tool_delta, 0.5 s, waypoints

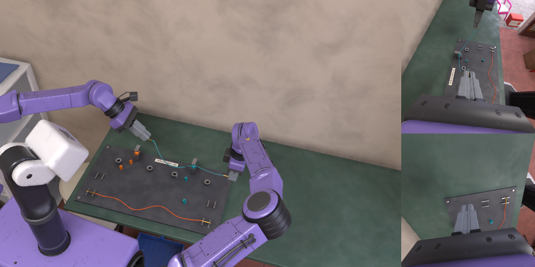R 152 1082 821, -8 100 3, -26 1 -97, 2. L -145 996 915, 69 70 -18, -26 0 -97, 2. Base. Camera 1196, 3 73 68, 100 -4 0

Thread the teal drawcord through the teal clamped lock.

R485558552499500500498 L481494531500500500498
